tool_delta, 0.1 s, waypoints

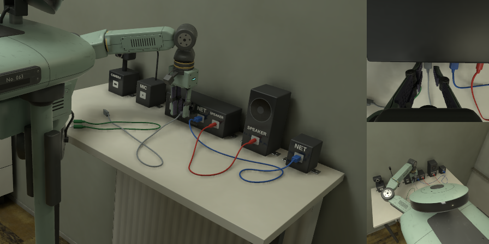R 50 536 1404, 5 100 7, 77 1 -63, 26. Base. Camera 592, 4 38 92, 99 -11 0

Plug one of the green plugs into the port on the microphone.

R493497481500500500496 B501500500
